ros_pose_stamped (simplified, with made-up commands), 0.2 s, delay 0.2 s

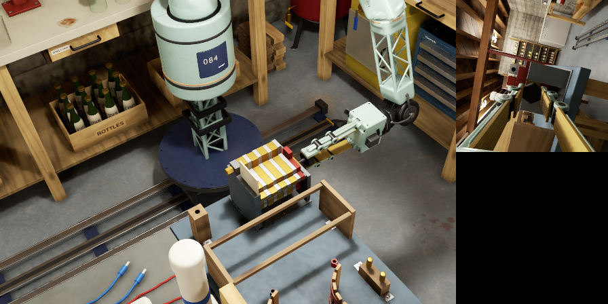R 775 -45 95, 0 -100 0, -10 0 -99, 40. Base. Camera 1597 -715 1227, -62 31 -72, 52 85 -8
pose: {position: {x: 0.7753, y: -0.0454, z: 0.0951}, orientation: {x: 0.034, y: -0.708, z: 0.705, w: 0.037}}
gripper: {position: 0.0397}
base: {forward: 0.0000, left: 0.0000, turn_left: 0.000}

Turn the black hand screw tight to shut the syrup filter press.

pose: {position: {x: 0.7752, y: -0.0456, z: 0.0951}, orientation: {x: -0.207, y: -0.678, z: 0.675, w: -0.205}}
gripper: {position: 0.0300}
base: {forward: 0.0000, left: 0.0001, turn_left: 0.000}
